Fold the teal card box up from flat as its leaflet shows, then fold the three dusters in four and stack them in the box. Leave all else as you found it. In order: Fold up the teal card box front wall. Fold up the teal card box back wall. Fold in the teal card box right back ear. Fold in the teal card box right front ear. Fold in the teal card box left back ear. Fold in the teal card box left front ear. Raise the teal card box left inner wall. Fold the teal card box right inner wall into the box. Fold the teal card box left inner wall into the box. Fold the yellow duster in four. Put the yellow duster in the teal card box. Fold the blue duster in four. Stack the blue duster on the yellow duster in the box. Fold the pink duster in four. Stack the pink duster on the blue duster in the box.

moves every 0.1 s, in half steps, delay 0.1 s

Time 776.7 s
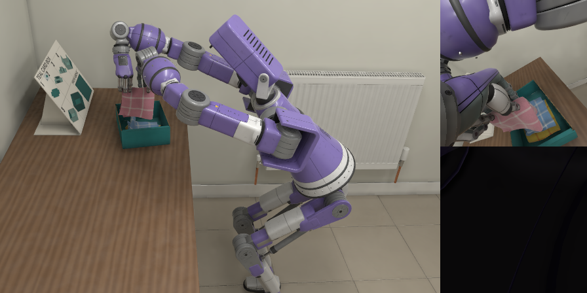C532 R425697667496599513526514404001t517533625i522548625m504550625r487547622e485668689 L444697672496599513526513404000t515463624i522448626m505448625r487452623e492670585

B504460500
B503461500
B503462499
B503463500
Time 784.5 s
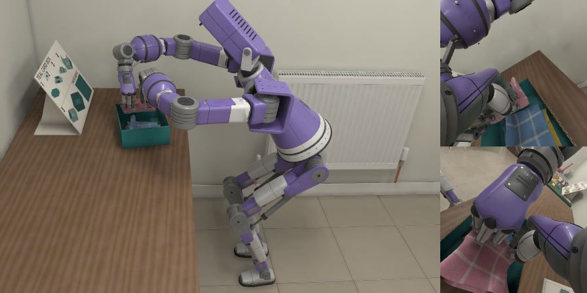C532 R424727688497599513526514404001t517533625i522548625m504550625r487547622e473683748 L443727693497599513526514404000t515463624i522448626m505448625r487452623e485685599

R506522479496498499500e500508497 L504522481
R504522481496498499500e500512497 L506522482497500498500
R504524481496500499500e496512495 L507524480497500498500
R504520481 L506520479496500499500
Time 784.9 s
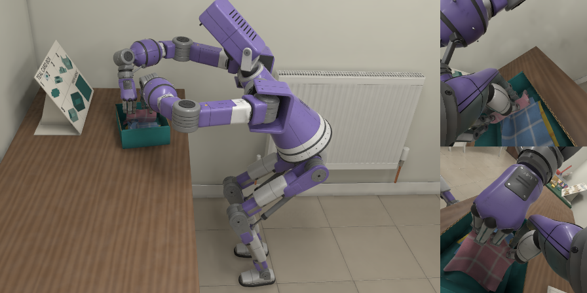C532 R425732683497599511526511404001t517533625i522548625m504550625r487547622e473685747 L444732689498599511526511404000t515463624i522448626m505448625r487452623e487686596

R506522482496500499500 L506522479
R504524481 L506524482496500499500
R504524481496500499500 L504524481
R504520481496500499500 L506522479496498499500
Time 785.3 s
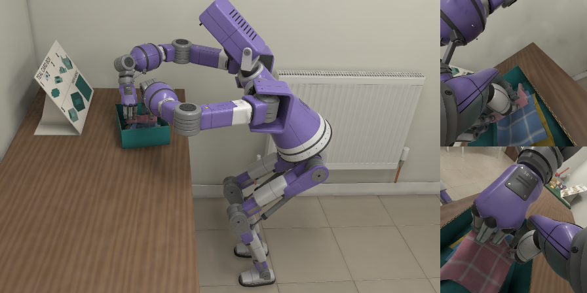C532 R427737679498600508526508404001t517533625i522548625m504550625r487547622e472687746 L446736684498600508526508404000t515463624i522448626m505448625r487452623e488688593

R504520481494500498500 L506520479494498498500
R504522481494500498500 L506520482494500498500
R504522481494500498500 L504522481494500498500
R504520481494500498500 L506522479492500497500
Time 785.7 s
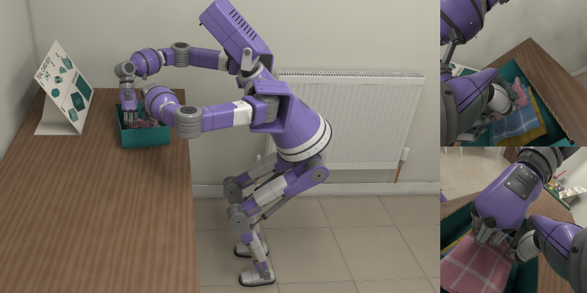C532 R428741675499600505526505403001t517533625i522548625m504550626r487547622e472691745 L447741680499600505526505404000t515463624i522448626m505448625r487452623e489689591

R504516485494500498500 L506518482
R503512490496500499500 L504512488496500499500
R502508494
hold
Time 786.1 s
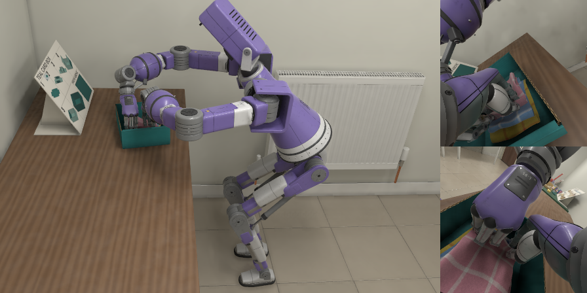C532 R429745671500600501526500403001t517533625i522548625m504550626r487547622e471694744 L448745676500600500526500403000t515463624i522448626m505448625r487452623e490690589

hold
L500500500
Rt502534485 Lm500510495r501505497
Rt501526490i498488494m501495496r500504500 Lt503476490i498513494m500505497r501500498
Rt500510497i499506501m500505499r500510500 Lt501493497i499499499m499496499r500493500
Rt499498500i499508499m500511500r500513501 Lt501505500i500491500m499489500r499483501
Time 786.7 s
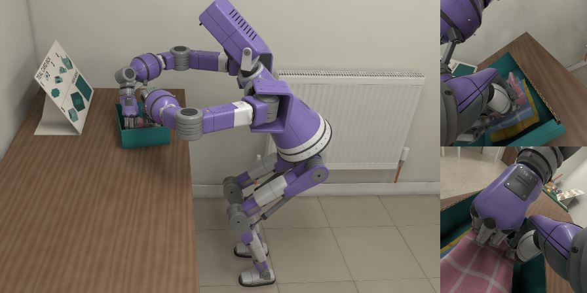C532 R429745671500600501526500403002t516534624i521549625m504552625r487549622e471694744 L448745676500600500526500403000t514463624i521448626m505448626r487450622e490690589

Rt498496500i500512500m500511500r500508500 Lt501508500i501487500m499489500r500488499
R500500500t498493500i500512499m500509500r500508500 Lt501509501i500489499r501492499
Rt499496500i500507500m500503500 Lt500504501i500496500m500498500r501498499
Rt500499500i500502500r500503500 L500500500i500501500
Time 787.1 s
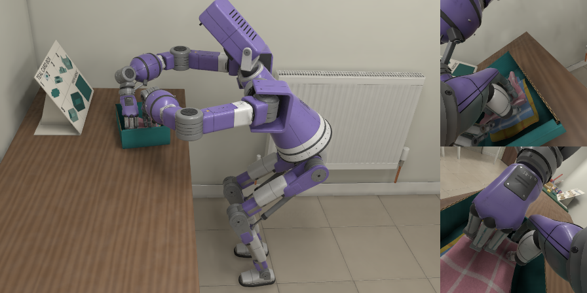C532 R429745671500600501526500403018t515530624i521563625m504564625r487562622e471694744 L448745676500600500526500403019t515470624i521435625m504436625r487436622e490690589

hold
Rt501504499i500501500r500496500
Rt501508498i500498499m500498499
Rt501511498i500496499
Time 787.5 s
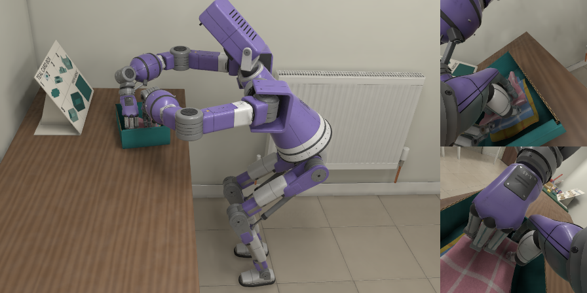C532 R429745671500600501526500403015t516533623i521564625m504563625r487561622e471694744 L448745676500600500526500403019t515470625i521437625m504437625r488436622e490690589

Rt501510498i500496499m500498499
Rt499493502i500502501m500501501r500504500
Rt499495502i500503501m500501501r500500499
Rt499500500i500499500m500499500r500498500
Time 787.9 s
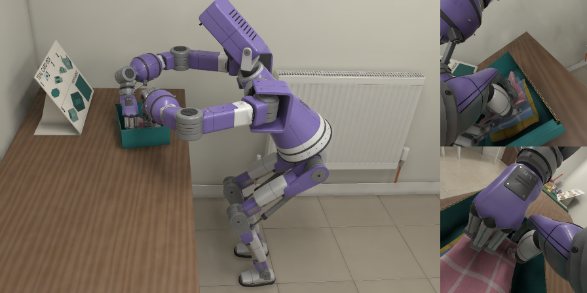C532 R429745671500600501526500403013t515535624i521563625m504563625r487562622e471694744 L448745676500600500526500403019t515470625i521437625m504437625r488436622e490690589

Rt500496500i500500501m500501500r500502500
Rt500495501m500501500
R501500496 L501500496
R502498491499498502500 L502498491
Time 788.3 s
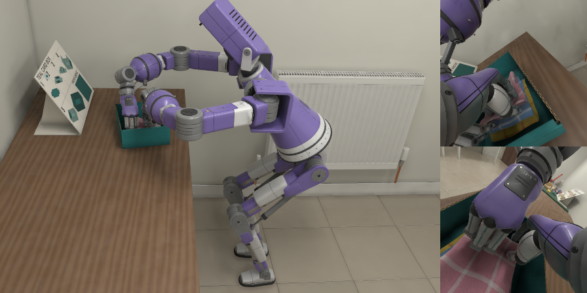C532 R429745671500600501526500403016t515532624i521563626m504563625r487563622e471694744 L448745676500600500526500403019t515470625i521437625m504437625r488436622e490690589

R505496484 L505496484498500499500e507490490
R507490478 L506492479
R507484478 L506484479
R504480481 L504480481
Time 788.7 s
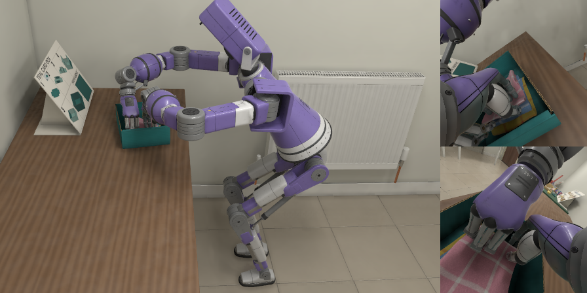C532 R430744667500600500527500404018t515531625i521563626m504563625r487564622e471693742 L449744673501600500526499403019t515470625i521437625m504437625r488436622e491688587

R502476487 L504476485
R503472490 L503472490
R502470494 L501470496
R500470500 L500470500
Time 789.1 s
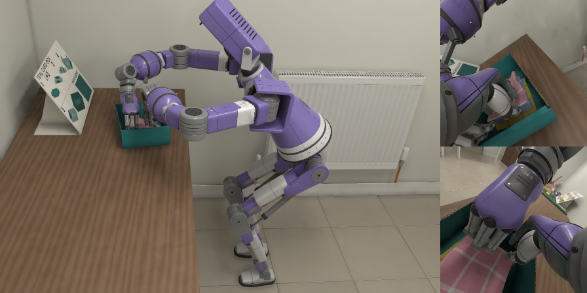C532 R430738665500600500527500404018t515531625i521563626m504563625r487564622e471690740 L449737670501600500526499403018t515470625i521437625m504437625r488436622e493686584

R498470503 L499472504
R498472506e500480503 L499472504
R499472504e502480507 L499470504e501482506
R498470506e502482504 L498468506e499480504
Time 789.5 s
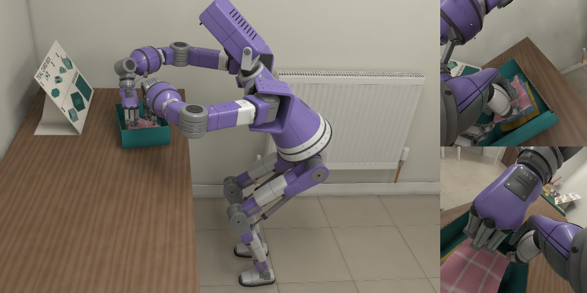C532 R430731666500600500526500404018t515531625i521563626m504563625r487564622e471687741 L449731671501600500526499403018t515470625i521437625m504437625r488436622e493683585

R498470506 L498470506e499484504
R498470506 L498472506e499486504
R500472507 L498472506e499486504
R498472509 L498472509e498488506
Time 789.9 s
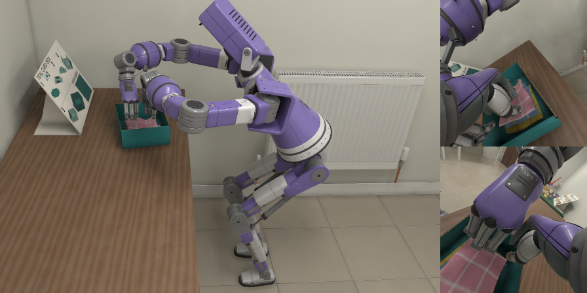C532 R430725667500600500527500404018t515531625i521563626m504563625r487564622e471684741 L449725672501600500526499403018t515470625i521437625m504437625r488436622e493680586

R497476508 L498476509e497490508
R498482506 L498482506e498488506
R499488502 L498488503
hold
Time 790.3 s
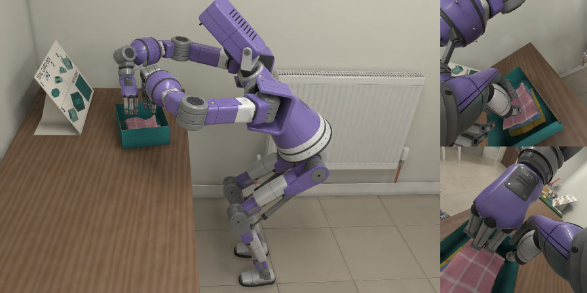C532 R429721668500600500527500404018t515531625i521563626m504563625r487564622e471682741 L448721673501600500526499403018t515470625i521437625m504437625r488436622e492678588

hold
R500500503500502500500 L501500498
R500492513500506500500t500495500i500505500m500505500r500505500 L504492488500496500500t500505500i500494500m500494500r500495500
R499484524500512500500t500489500i500511500m500511500r500510500 L506484475502490501500t500511500i500489500m500489500r500490500
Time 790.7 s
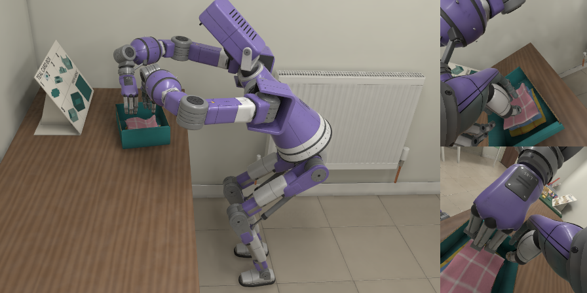C532 R429720669500600500525500403020t515530625i521564626m504564625r487565622e472681742 L449720672501600499527499404021t515471625i521436626m504435625r488435622e493677587

R500472537498520499500t500485499i500515499m500515500r500514500 L508472459502484501500t500515500i500485500m500486500r500486500
R501466548498526499500t500483499i500517499m500516500r500512500 L511466448500480500500t500517499i500483500m500484500r500485500
R504464555500528500500t500482500i500517500m500517500r500514500 L513464442500478500500t500518500i500483500m500483500r500482500
R505468554500528500500t500482500i500517500m500517500r500517500 L514470445500478500500t500518500i500483500m500482500r500483500
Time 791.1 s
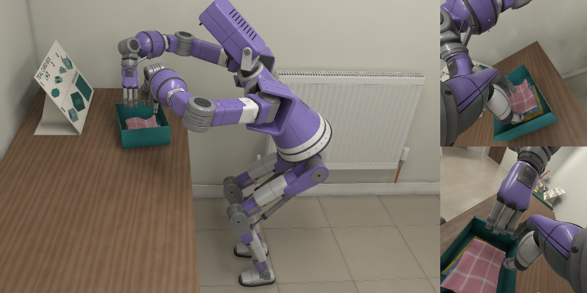C532 R429715677500600499510499401054t515513624i521582625m504582625r487579622e474679750 L451715664500600500538500407055t515488625i521418626m504418625r488419622e498675581

R506474552500528500500t500482500i500517500m500518500r500521500e530480557 L512474447500478500500t500516500i500483500m500482500r500483500e543482462
R507478550498530499500t500485499i500515499m500516500r500518500e532480557 L512478447500478500500t500515498i500488499m500484500r500487500
R509480552497530500500t500490499r500511499 L514480448502478501500i500492498r500492500
R510482550496530502500r500505499 L513482450502476504500r500494500
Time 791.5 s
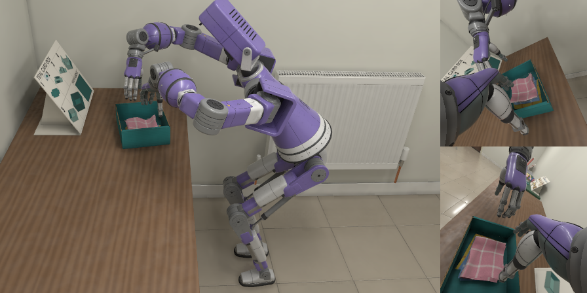C532 R431709689499600499486498401096t515490624i521605624m504605626r487605622e482675766 L454709651499600501554501416096t515510624i521399626m504395626r487397622e510672571

R513484550495530504500 L513482450504476505500
R516486549495530504500 L513484450504476505500
R517486548495530504500 L512486451504476505500
R517486548493532502500 L512486451504474505500
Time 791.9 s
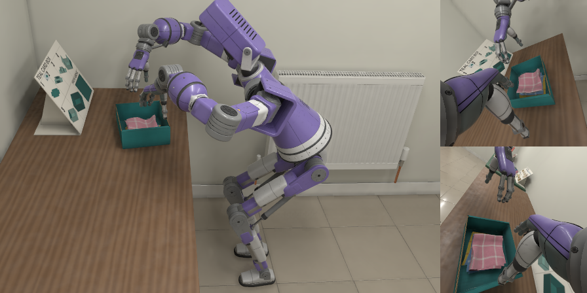C532 R434706699496600495465494407096t515488623i521606624m504606625r487606621e491675778 L456706641494600503568506427096t515512623i521398626m504394626r487393622e520673563

R520486547493530502500 L512486454505476504500
R522488547496530502500e550496543 L512488454505476504500
R524488545496530502500 L512490454502476504500
R526490545493530502500 L514490455502476504500
